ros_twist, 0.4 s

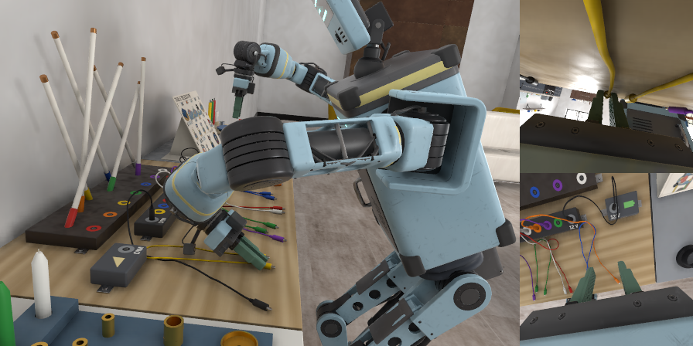R 478 -348 249, 10 1 -100, 1 -100 -1, 42. L 337 234 15, -82 13 -56, -15 -99 0, 12. Base. Camera 325 975 421, 4 -96 -27, -99 -7 9

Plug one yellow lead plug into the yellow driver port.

right_twist: {linear: {x: 0.000, y: 0.000, z: 0.000}, angular: {x: 0.00, y: 0.00, z: 0.00}}
right_gripper: {position: 0.042}
left_twist: {linear: {x: 0.007, y: -0.003, z: 0.042}, angular: {x: 0.00, y: -0.08, z: 0.01}}
left_gripper: {position: 0.000}
cmd_vel: {linear: {x: 0.000, y: 0.000}, angular: {z: 0.000}}
